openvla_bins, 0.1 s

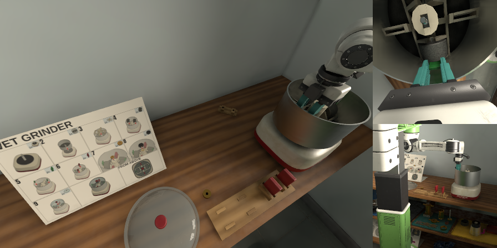R 382 -37 514, 0 66 76, 46 67 -58, 29. Base. Camera 1402, 0 -66 -75

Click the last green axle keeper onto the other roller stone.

128 128 128 128 128 128 119 128 128 128
